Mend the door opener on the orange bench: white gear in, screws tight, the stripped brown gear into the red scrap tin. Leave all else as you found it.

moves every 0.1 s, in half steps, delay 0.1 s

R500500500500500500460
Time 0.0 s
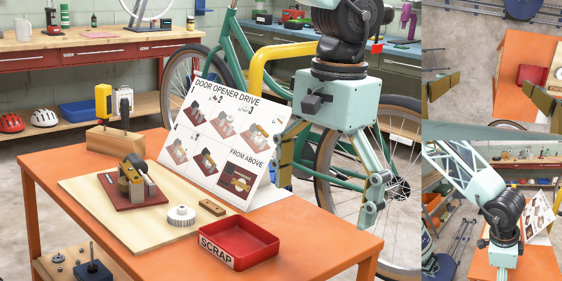C520 R555597449500600500438500579176e461448417

R495500507500502500460
R485498520500504500460
R470496543500506500460
R452494565500510500460
R439494584500514500460
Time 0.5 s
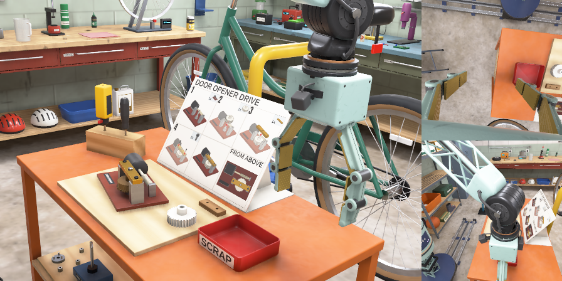C520 R551596455500600500441500581139e459447419

R434492590500514500460
R434490590500514500460
R434490590501514502473
R434492590501514502500
R433494591503514503500
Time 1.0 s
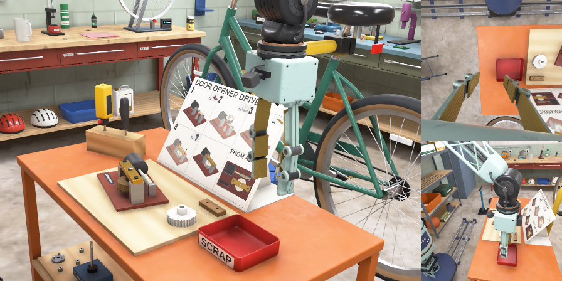C520 R534594478501600499452501588076e449442431

R433492591503514503500
R434490590503516503500
R433490591501516502500
R434492593501514502500
R434494593501514502500
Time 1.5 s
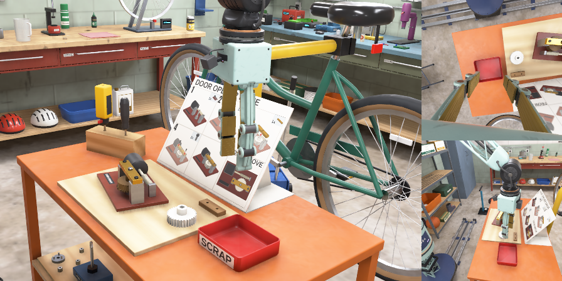C520 R517592501501600499465501594076e439441442

R434494590503514503500
R434492590503514503500
R434492590503514503500
R434494590504514502500
R434494590503514500500
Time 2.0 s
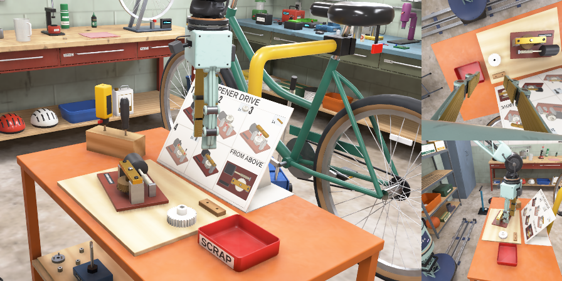C520 R500590525501600499478501597076e430441454

R434490590503514500500
R433492591503514503500
R434492590503516503500
R434494590501516502500
R434494593503514500500
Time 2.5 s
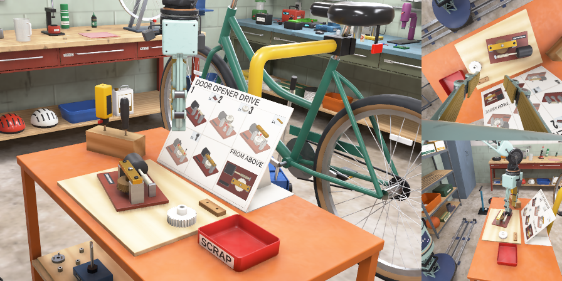C520 R483588548501600499492501600076e421444466

R434494590503514500500
R434492590504514502500
R434492593504514502500
R434494590503514503500
R434492590501514502500
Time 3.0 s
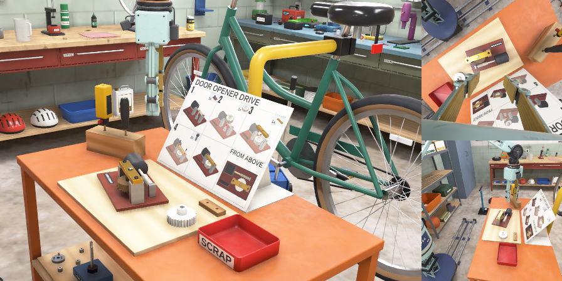C520 R466586572501600499505501600076e413449479

R434494590503514500500
R433494591503514500500
R433492591503516500500
R436494592503516500500
R434496590504514502500
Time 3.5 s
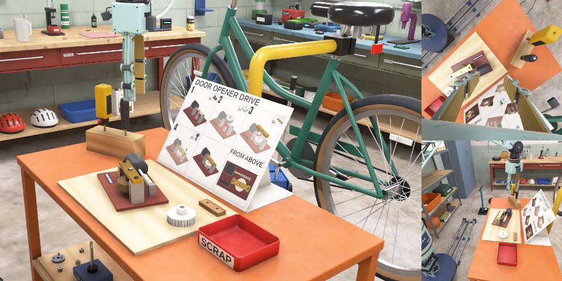C520 R448584595501600498519502598076e405458493

R434494593504514502500
R434496593503514500500
R434496593503514500500
R434498590503514500500
R436498592503514500500
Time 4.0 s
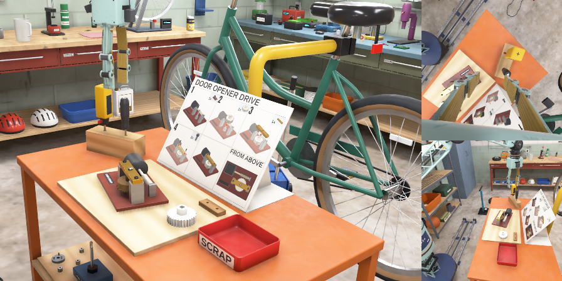C520 R431582619501600499531501595076e397472508

R440498585503514500500
R449498573504512502500
R464500553504508502500
R477500535503504500500
R488500517503502500500
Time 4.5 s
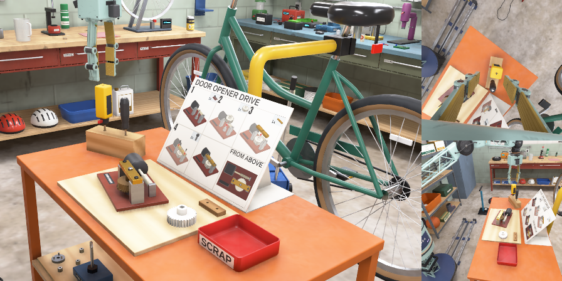C520 R418581637500600499541501591076e390492522

R498502507
hold
R501500502501500502500
hold
hold
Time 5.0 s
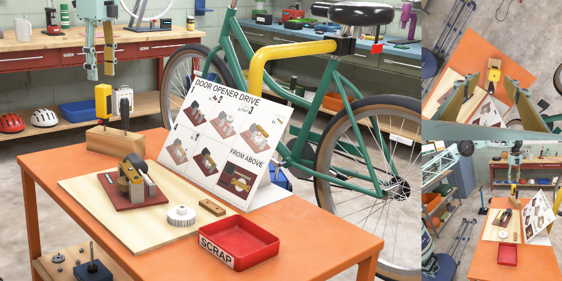C520 R417581638500600500542500591076e389494524

R501502502
R501514507500502500500
R502530512500504500500
R500558510500504500500
R499582506
R500600503
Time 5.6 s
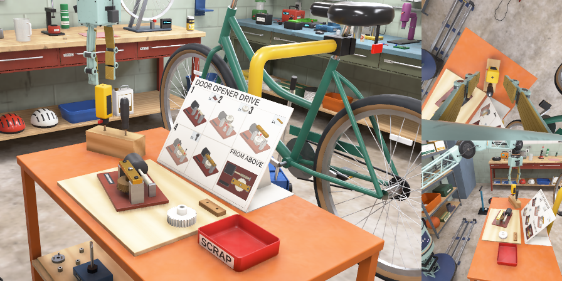C520 R417587640500600500543500590076e390498526

R501608502
R500604500
R500594500
R500570500
R503550503
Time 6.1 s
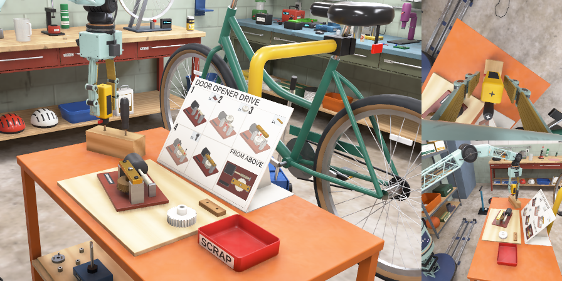C520 R417613640500600499544501590076e391505529

R507526512
R509508521
R511502522
R508502519
R507502512
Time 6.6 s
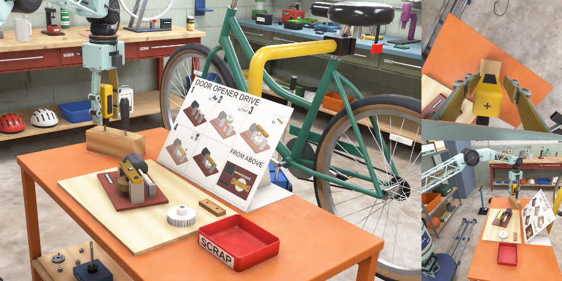C520 R419620643500600499543501590076e392513531

hold
hold
hold
R497494497
R496488493500502500500
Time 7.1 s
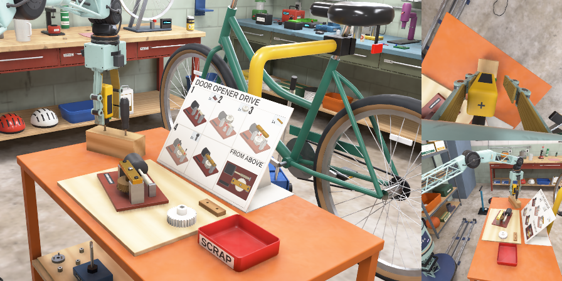C520 R420620645500600500543500590076e392515532

R493478485
R493474482
R493476485
R497484490
hold
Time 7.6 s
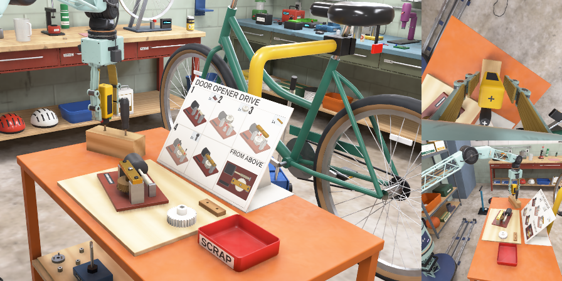C520 R418615642500600500544500590076e391507529

hold
hold
R499502498500500500460
R499500498500500500460
R500498500500500500460
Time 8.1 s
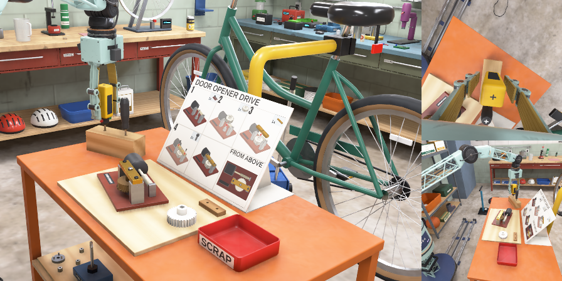C520 R418615641500600500544500590076e391506529

R501500502500500500460
R500500500500500500460
R500500500500500500460
R500500500500500500490
R500500500500500500490
R500500500500500500490
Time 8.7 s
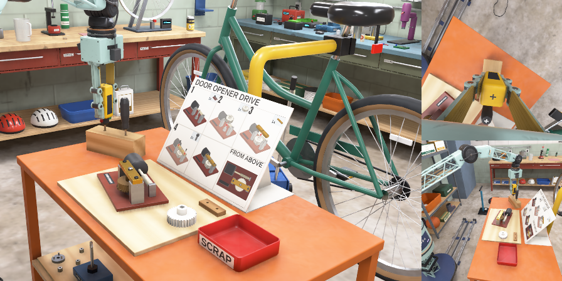C520 R418615641500600500544500590041e391506529

hold
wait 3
R500486500
R500466500
R500430500
R500404500
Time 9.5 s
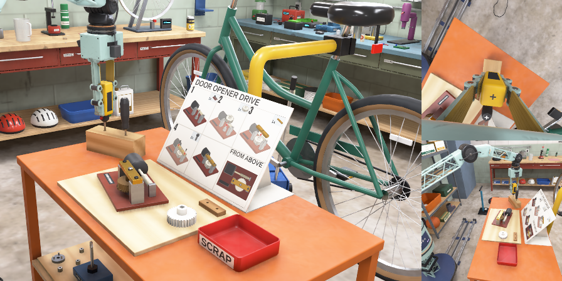C520 R418610641500600500544500590041e391505528

R499388498
R502394493
R511414473
R521438449
R530464423
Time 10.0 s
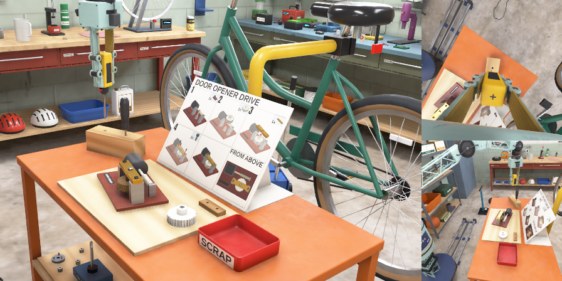C520 R419587638501600500544499590041e390496524

R536486408
R540500397
R543500395
R543498395
R543498395
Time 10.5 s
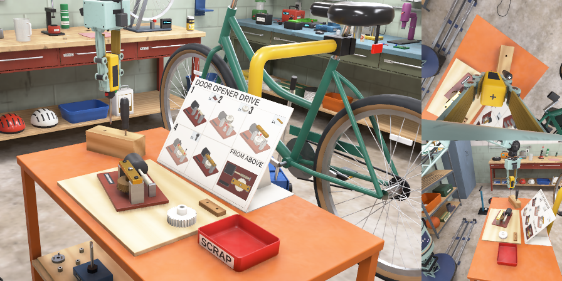C520 R429585613500600502544498590041e394469506

R542500393
R542500393
R541500396
R543500395
R543500395
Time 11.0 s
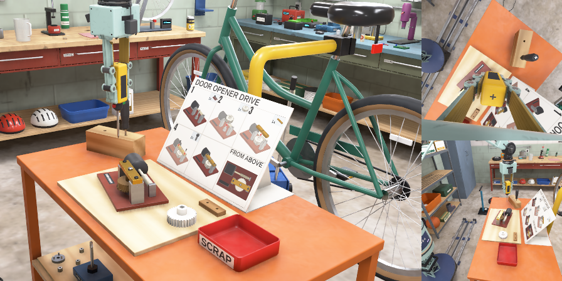C520 R440586586500600502544498590041e399451488

R543502395
R545502394
R543502395
R543500395
R541502396
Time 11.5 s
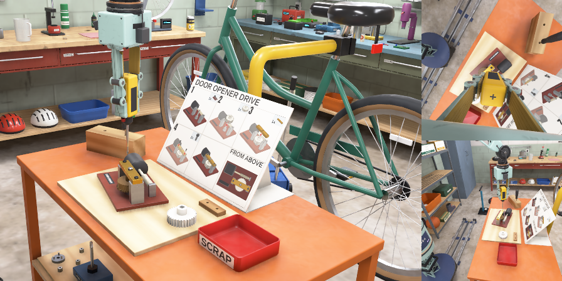C520 R451587559500600502544498590041e403439472

R539500409
R533502424
R522500445
R515500467
R506498485
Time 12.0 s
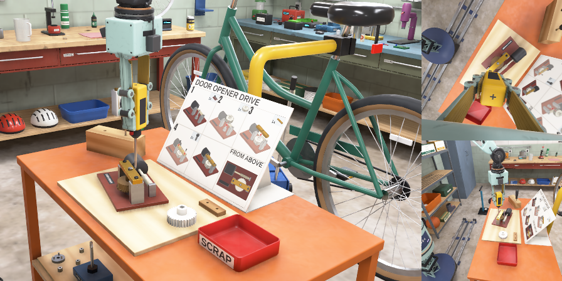C520 R459588539500600501544499590041e407433459

hold
hold
R501498502
hold
hold
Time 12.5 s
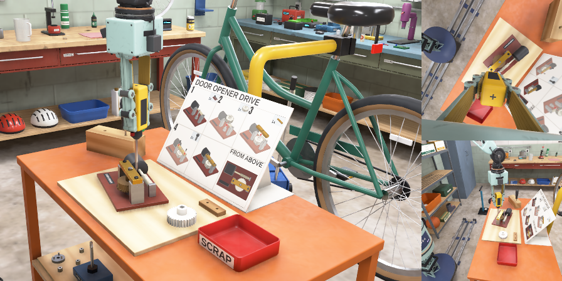C520 R459588538500600500544500590041e407433459

hold
R498510501
R498522501
R498526501
R500518500
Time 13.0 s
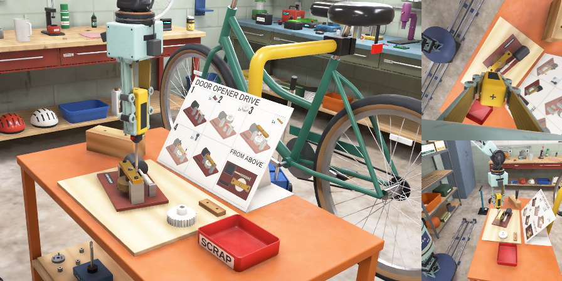C520 R459591538500600500544500590041e407434460

R500514500
R500512500
hold
R500512500
hold
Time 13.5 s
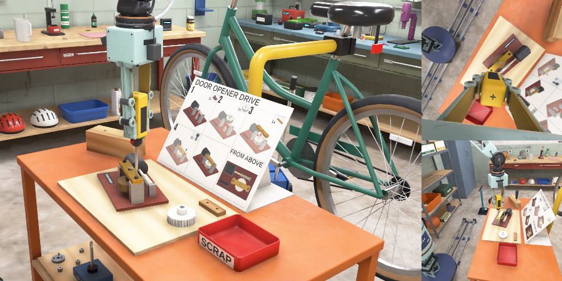C520 R459593538500600500544500590041e408435461

hold
hold
R500512500
hold
R500512500
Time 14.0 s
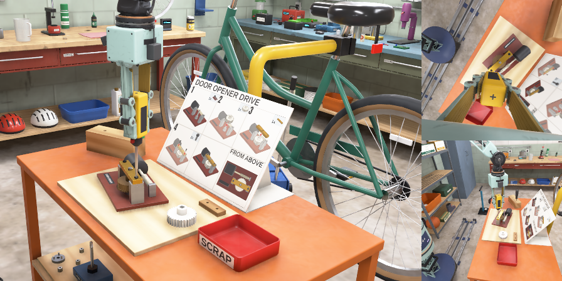C520 R459592538500600500544500590041e408435461

hold
hold
R500512500
hold
hold
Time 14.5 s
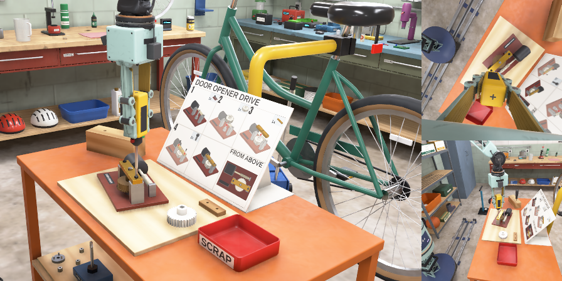C520 R459592538500600500544500590041e408435461

R500512500
hold
R500512500
hold
hold
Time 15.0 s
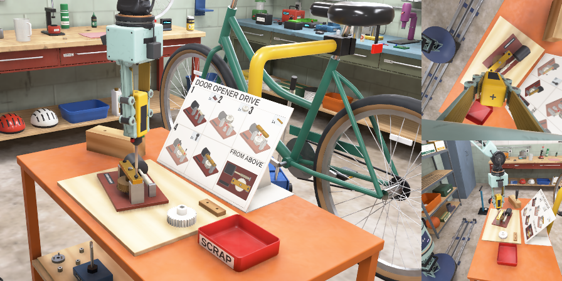C520 R459592538500600500544500590041e408434461

R500512500
hold
hold
hold
hold
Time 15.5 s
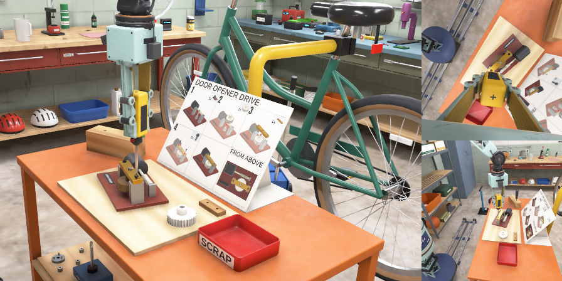C520 R459592538500600500544500590041e408434461

hold
hold
hold
hold
hold
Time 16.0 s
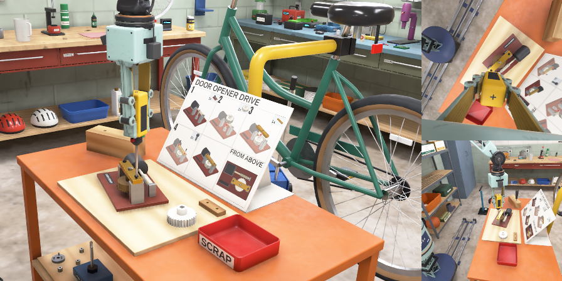C520 R459592538500600500544500590041e408434461

hold
R500496500
R500480500
R498458501
R495444507
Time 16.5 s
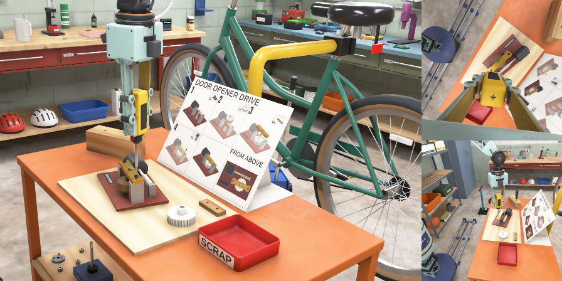C520 R459590538500600500544500590041e408434460

R487460529
R477486550
R467510576
R459518585
R461518581
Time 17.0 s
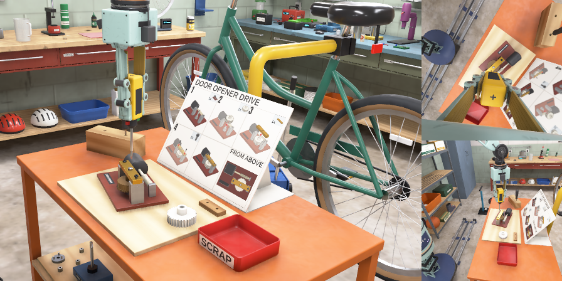C520 R454584550500600499544501590041e404434463

R468514568
R478508546
R489504530
hold
hold
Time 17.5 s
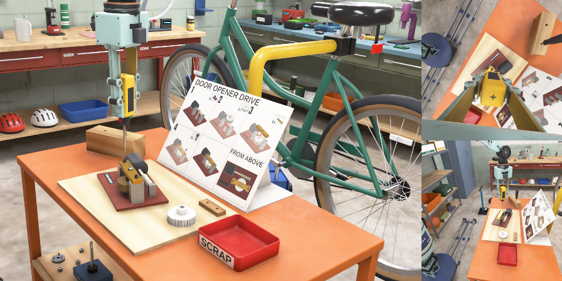C520 R448588563500600499544501590041e402441474

hold
hold
hold
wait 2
R498510501
R498522501
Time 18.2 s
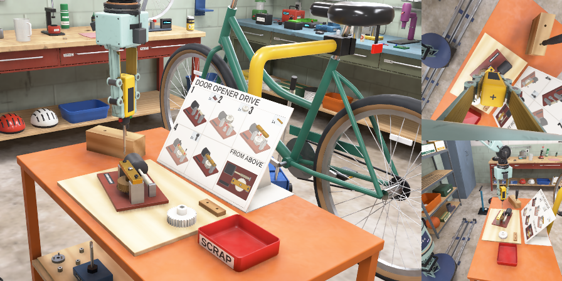C520 R448588563500600500544500590041e402441474

R498528501
R500520500
R500514500
R500512500
R500510500
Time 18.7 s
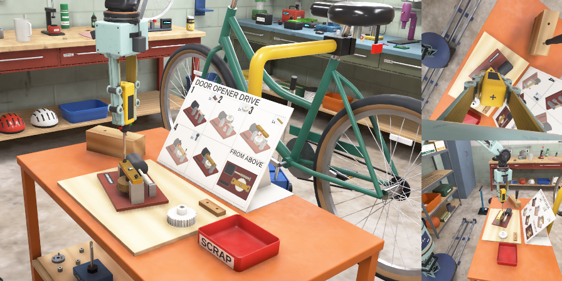C520 R448593564500600500544500590041e403443476

hold
hold
hold
hold
hold
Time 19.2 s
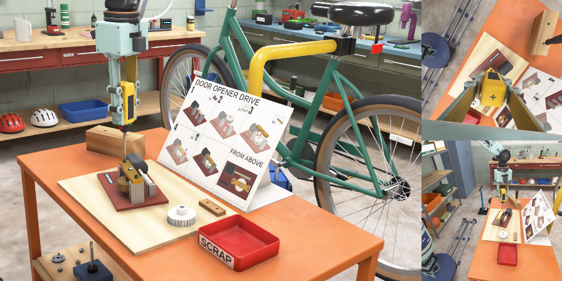C520 R448593564500600500544500590041e403443476

hold
R500510500
hold
hold
hold
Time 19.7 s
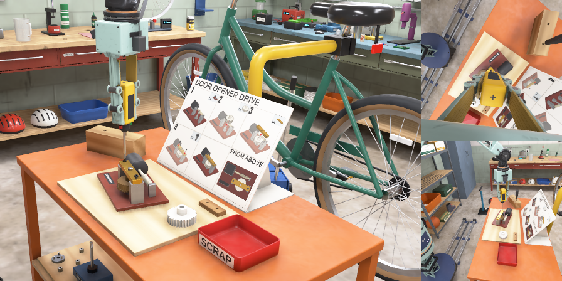C520 R448593564500600500544500590041e403443476

R500510500
hold
hold
hold
hold
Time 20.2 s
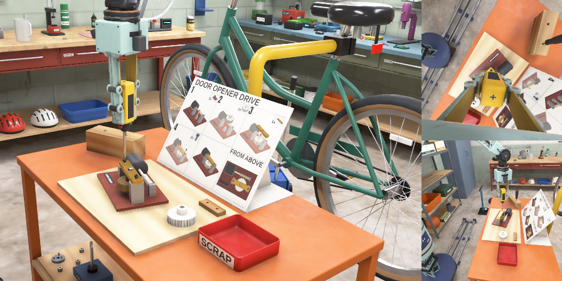C520 R448592564500600500544500590041e403442476

R500510500
hold
hold
hold
hold
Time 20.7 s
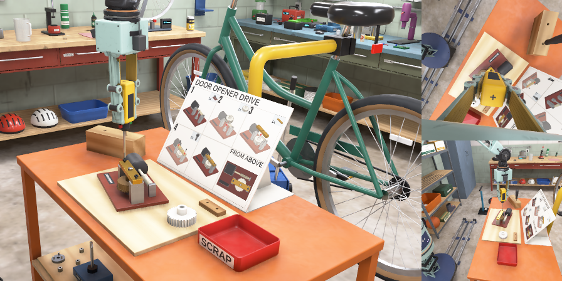C520 R448592564500600500544500590041e403442476

hold
hold
hold
hold
hold
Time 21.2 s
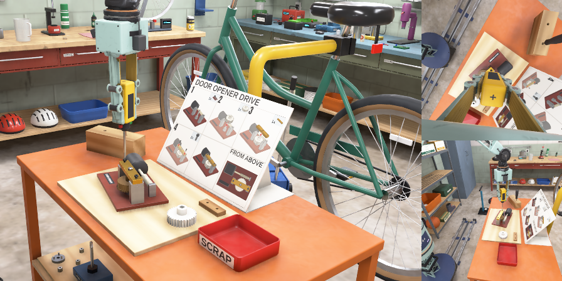C520 R448592564500600500544500590041e403442476

hold
hold
hold
hold
hold
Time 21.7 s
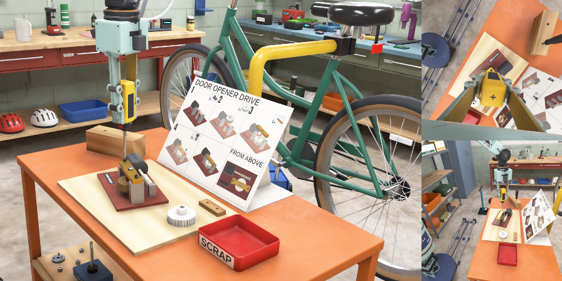C520 R448592564500600500544500590041e403442476

hold
hold
hold
hold
hold
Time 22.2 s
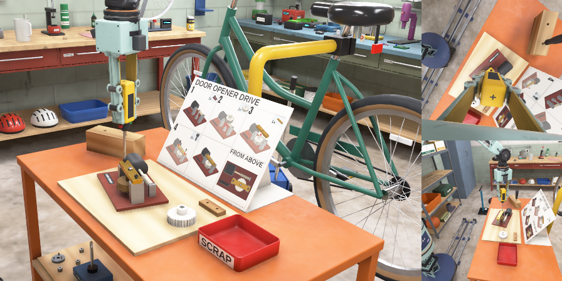C520 R448592564500600500544500590041e403442476

hold
hold
hold
hold
hold
